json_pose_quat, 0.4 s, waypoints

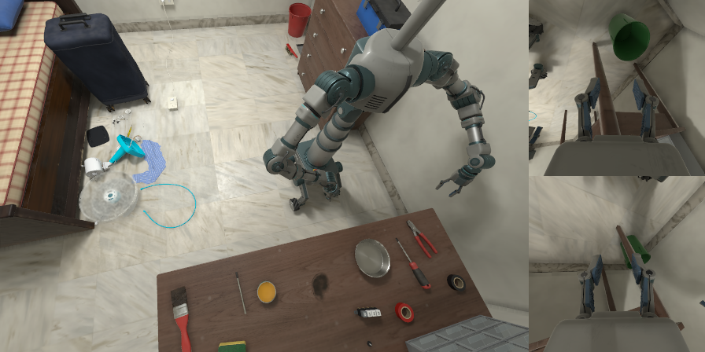R 325 -112 570, 27 39 -88, -36 89 28, 49. L 520 432 705, 33 -14 -93, 88 40 25, 55. Base. Camera 458 -679 1640, -33 19 -92, 34 94 7
{"right": {"position": [0.325, -0.112, 0.570], "rotation": [0.170, -0.159, 0.957, 0.174], "gripper": 0.049}, "left": {"position": [0.520, 0.432, 0.705], "rotation": [0.178, 0.549, 0.816, 0.033], "gripper": 0.055}, "base": [0.000, 0.000, 0.000]}

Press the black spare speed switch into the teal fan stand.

{"right": {"position": [0.323, -0.113, 0.607], "rotation": [0.166, -0.159, 0.958, 0.170], "gripper": 0.048}, "left": {"position": [0.518, 0.432, 0.742], "rotation": [0.177, 0.549, 0.817, 0.028]}}
